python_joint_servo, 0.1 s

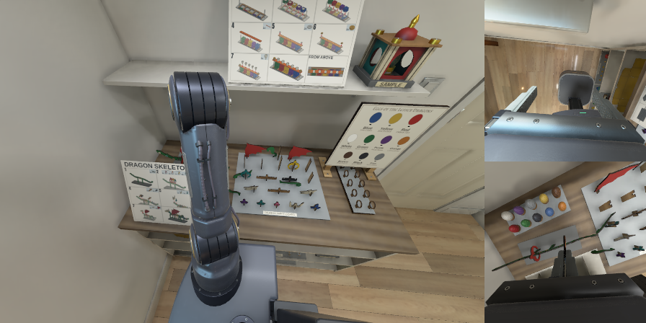R joints 63 3 -2 94 -15 58 -130, 196 -618 259, -3 -15 -99, -94 33 -2, 3. L joints -15 12 2 98 -20 77 23, 409 176 323, 0 0 -100, 0 -100 0, 110. Torso joints 531. Base. Head -86 49. Camera -23 -78 761, 5 -65 -76, -100 -7 0
right.servo_j([1.096, 0.059, -0.036, 1.636, -0.269, 1.016, -2.270])
right.gripper.move(0.003)
left.servo_j([-0.263, 0.216, 0.043, 1.712, -0.352, 1.339, 0.408])
left.gripper.move(0.110)
torso.move(0.531)
base.move(0.000, 0.000, 0.000)
head.move(-1.499, 0.864)

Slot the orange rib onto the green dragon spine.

right.servo_j([1.019, 0.132, 0.010, 1.587, -0.329, 1.004, -2.238])
right.gripper.move(0.000)
head.move(-1.497, 0.863)
